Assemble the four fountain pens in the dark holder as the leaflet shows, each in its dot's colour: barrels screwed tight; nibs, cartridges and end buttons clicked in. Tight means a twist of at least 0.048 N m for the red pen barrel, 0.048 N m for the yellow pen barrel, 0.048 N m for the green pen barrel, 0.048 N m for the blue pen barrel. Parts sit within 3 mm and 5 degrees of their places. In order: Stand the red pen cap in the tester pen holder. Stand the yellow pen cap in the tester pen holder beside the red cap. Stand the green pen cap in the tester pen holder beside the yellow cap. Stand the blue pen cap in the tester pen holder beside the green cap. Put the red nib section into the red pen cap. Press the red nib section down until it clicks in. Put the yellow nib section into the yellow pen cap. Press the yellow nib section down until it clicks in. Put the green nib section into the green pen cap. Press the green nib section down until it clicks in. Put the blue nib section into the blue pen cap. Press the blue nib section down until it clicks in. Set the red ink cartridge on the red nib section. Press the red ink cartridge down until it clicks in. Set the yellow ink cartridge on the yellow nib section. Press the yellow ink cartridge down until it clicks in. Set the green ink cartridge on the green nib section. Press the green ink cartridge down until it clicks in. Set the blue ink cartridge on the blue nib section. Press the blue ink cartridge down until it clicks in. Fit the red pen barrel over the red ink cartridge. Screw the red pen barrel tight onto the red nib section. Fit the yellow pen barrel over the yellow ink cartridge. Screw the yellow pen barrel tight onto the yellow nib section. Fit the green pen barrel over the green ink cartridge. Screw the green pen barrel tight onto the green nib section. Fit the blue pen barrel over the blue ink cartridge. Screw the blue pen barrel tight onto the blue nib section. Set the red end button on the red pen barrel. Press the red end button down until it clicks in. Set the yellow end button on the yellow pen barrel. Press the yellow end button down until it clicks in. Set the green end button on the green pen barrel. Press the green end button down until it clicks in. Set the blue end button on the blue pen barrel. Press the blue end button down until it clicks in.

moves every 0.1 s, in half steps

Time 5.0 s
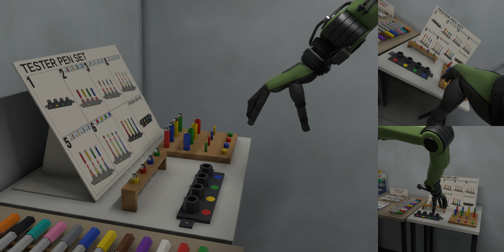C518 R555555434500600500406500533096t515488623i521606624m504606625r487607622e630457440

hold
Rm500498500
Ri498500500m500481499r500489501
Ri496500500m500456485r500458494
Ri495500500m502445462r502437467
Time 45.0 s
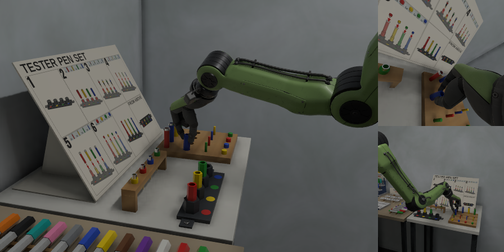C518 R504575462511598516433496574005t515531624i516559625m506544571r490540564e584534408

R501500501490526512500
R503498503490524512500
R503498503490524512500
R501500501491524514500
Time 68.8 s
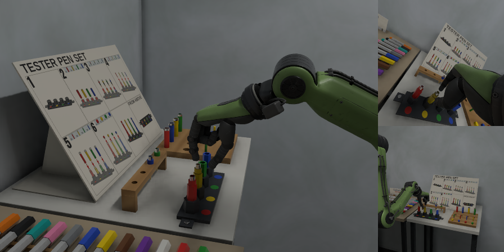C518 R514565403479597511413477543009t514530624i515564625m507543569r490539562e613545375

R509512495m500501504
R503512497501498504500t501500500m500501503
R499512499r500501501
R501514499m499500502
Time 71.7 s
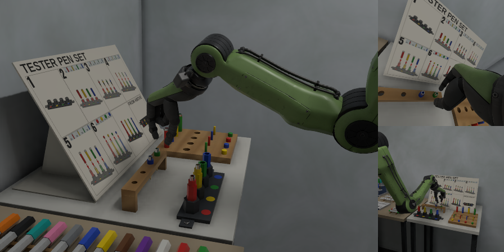C518 R490564431495600505425493566012t515528624i515565625m507543575r490540566e580540393

R478536529497506497500
R494540511497502497500
R501536501
R501528501500498500500
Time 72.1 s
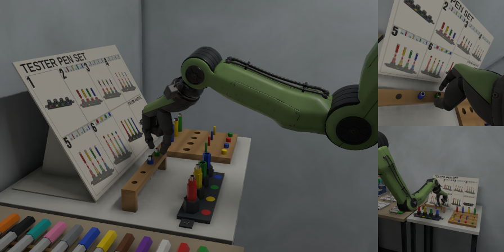C518 R488572434497600503426496567012t515527624i515565625m507543575r490540566e576539393

R500516500
R500506500
hold
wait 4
Rt500505500i500495500
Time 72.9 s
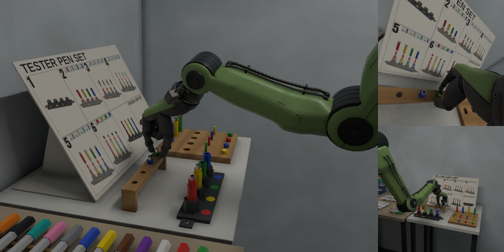C518 R488573434497600503426495567012t515527624i515565625m507543575r490540566e577539393

hold
R501500499t500505500i500495500
Rt500505500i501495500
Rt500504500i501495500
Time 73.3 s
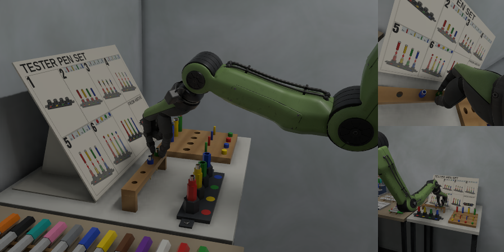C518 R488573434497600503426495567004t515533625i515560626m507543574r490540566e577540393

Rt500501499i500498499
Rt501505498i501494498m500500498r500500499
Rt501508497i501491497m500500497r500500497
Rm500500497
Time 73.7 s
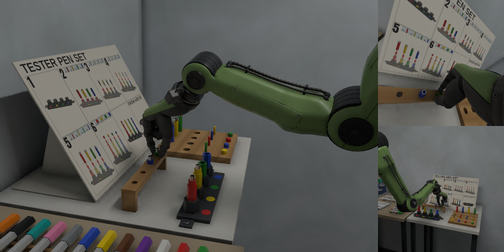C518 R488573434497600503426495567003t515533624i516559625m507543573r490541564e577540393

Rt501509497m500500497r500500497
R500500500m500500497r500500497
Rm500500497
Rt501509498m500500497r500500497
